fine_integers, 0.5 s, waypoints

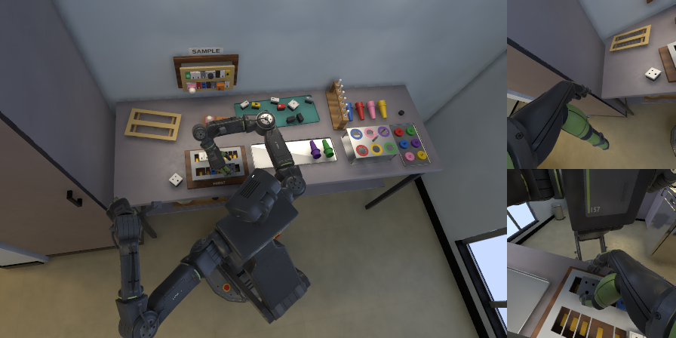R 329 -113 94, -26 -52 -81, -87 50 -4, 51, tips 15 14 125, 24 79 126, 6 80 125, -10 41 65, -22 39 60. L 303 358 305, 0 0 -100, -100 0 0, 96, tips 15 12 123, 21 -106 124, 4 -106 125, -13 -107 122, -28 -104 102. Base. Camera -131 301 1377, 26 -35 -90, -63 -77 11
32861,-11298,9415,12832,-22488,4577,5051,1491,1408,12451,2366,7940,12559,588,7977,12520,-977,4073,6548,-2177,3885,5968,30313,35831,30467,22197,-22198,9,9600,1502,1199,12308,2111,-10565,12424,400,-10619,12530,-1256,-10691,12154,-2816,-10436,10223,0,0,0

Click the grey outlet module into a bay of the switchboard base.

32998,-11390,9448,14461,-25228,2256,3392,1502,2163,12451,2365,6878,12559,585,7011,12518,-980,4072,6517,-2120,3929,5943,30262,35764,30506,22206,-22206,5,9600,1501,1197,12309,2112,-10565,12424,400,-10618,12530,-1256,-10691,12154,-2816,-10436,10223,-8,-4,-1
